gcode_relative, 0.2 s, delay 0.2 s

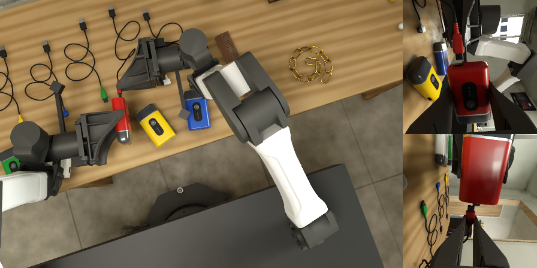R 481 -13 880, 13 99 2, 2 -2 100, 13. L 416 7 891, -14 -99 -5, 2 -5 100, 54. Camera 229 -124 1670, 12 -3 -99, -31 -95 -1

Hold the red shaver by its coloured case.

T1 G91 G1 X-3.8 Y0.9 Z-0.8 A0.2 B0.6 C0.2 S2.8
T2 G91 G1 X0.0 Y0.0 Z0.0 A0.0 B0.0 C0.0 S44.4
